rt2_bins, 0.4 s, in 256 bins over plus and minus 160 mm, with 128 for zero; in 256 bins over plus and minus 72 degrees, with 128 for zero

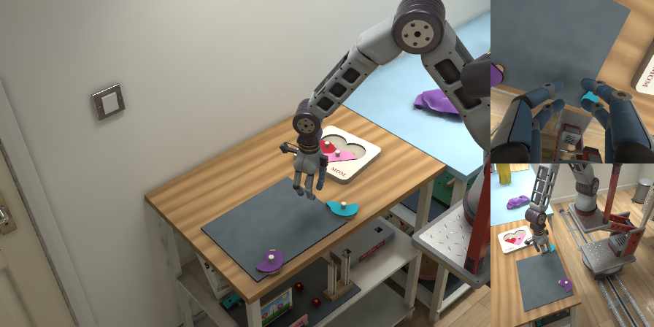R 669 295 930, 0 0 -100, 38 -93 0, 26, tips 18 -21 147, 18 21 147, -18 21 146, -18 -21 146. Base. Camera -296 1159 2113, 64 -43 -64, -61 -79 -8

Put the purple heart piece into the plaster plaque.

0 96 198 127 128 128 120 203 128 128 128 128 128 128 128 128 128 128 128 128 128 128 128
